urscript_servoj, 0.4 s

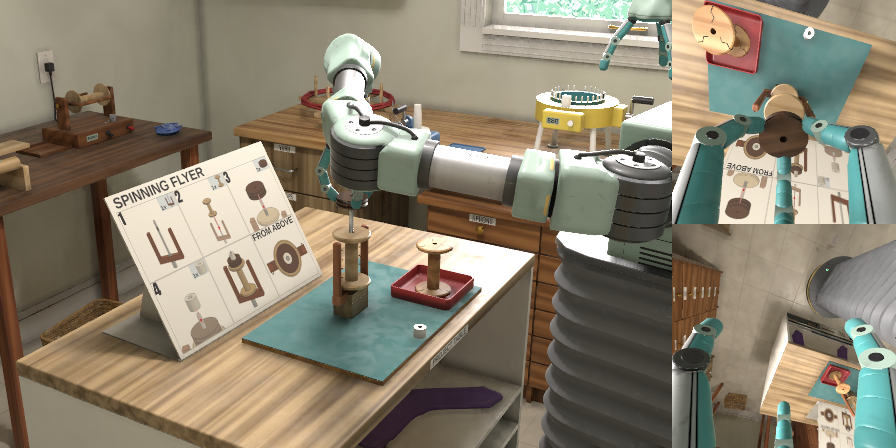R joints 7 125 17 106 -92 125 70, 305 -424 413, 0 0 -100, 0 100 0, 142, tips 0 -82 147, 71 41 147, -71 41 147. L joints 95 30 -77 81 -138 134 146, 560 180 238, 0 0 -100, -80 60 0, 47, tips 0 31 145, 27 -16 145, -27 -16 145. Torso joints 417. Base. Camera -394 1289 745, 62 -70 -36, -75 -67 0
servoj([0.1154, 2.1886, 0.3013, 1.8479, -1.6095, 2.1755, 1.2165]) # right
rq_move(0) # right
set_thumb([0.000, -0.082, 0.147]) # right
set_index([0.071, 0.041, 0.147]) # right
set_middle([-0.071, 0.041, 0.147]) # right
servoj([1.6600, 0.5247, -1.3406, 1.4220, -2.4057, 2.3470, 2.5403]) # left
rq_move(171) # left
set_thumb([0.000, 0.031, 0.145]) # left
set_index([0.027, -0.016, 0.145]) # left
set_middle([-0.027, -0.016, 0.145]) # left
set_torso([0.417])
set_base([0.000, 0.000, 0.0000])

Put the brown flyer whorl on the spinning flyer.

servoj([1.6249, 0.5316, -1.3333, 1.4358, -2.4146, 2.3218, 2.5570]) # left
rq_move(197) # left
set_thumb([0.000, 0.000, 0.130]) # left
set_index([-0.011, 0.006, 0.120]) # left
set_middle([0.012, 0.007, 0.119]) # left
set_base([0.000, 0.000, -0.0002])
